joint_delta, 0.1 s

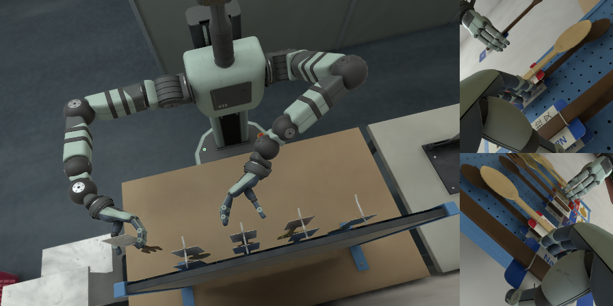R joints 160 79 30 97 9 -30 -166, 579 -367 307, 99 5 -14, -4 100 1, 45, tips 13 8 104, 17 68 105, 3 62 104, -10 65 102. L joints 132 22 63 109 12 30 -129, 575 -66 303, 99 -6 -16, 6 100 0, 81, tips 12 11 103, 18 -89 104, 3 -89 105, -10 -90 102. Torso joints 621. Base. Camera 722 -81 1044, -42 3 -91, 22 97 -7

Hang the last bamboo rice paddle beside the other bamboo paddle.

R501500500500501500501485t499513499i500492499m500497500r500497500 L489399523431531521544500t500500500i500500500m500500500r500500500 B500500500
